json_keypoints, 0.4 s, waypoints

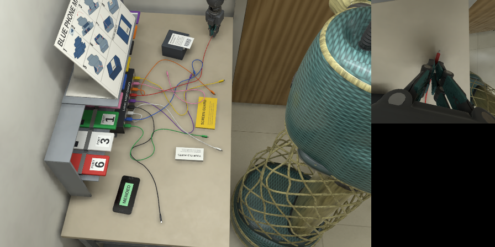R 680 -441 42, 0 -10 -99, -100 5 0, 6. Base. Camera 182 882 1396, 24 -47 -85, -89 -45 0
{"arm": {"points": [680.4, -428.6, 161.3, 692.9, -441.2, 41.9, 667.1, -440.0, 41.9]}, "base": [0.0, 0.0, 0.000]}

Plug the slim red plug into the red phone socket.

{"arm": {"points": [659.2, -321.7, 273.9, 669.5, -334.1, 154.6, 649.5, -334.8, 154.6]}}
